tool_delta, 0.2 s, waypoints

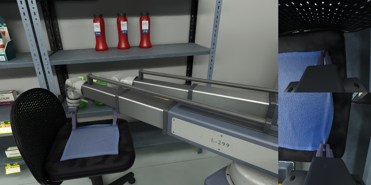R -149 539 833, -16 99 -3, -12 1 99, 10. L -354 539 805, -15 99 -3, -13 1 99, 4. Camera 1028, -1 40 92, 100 3 0

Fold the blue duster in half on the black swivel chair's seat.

R499499498499505500491 L499499499498505501496
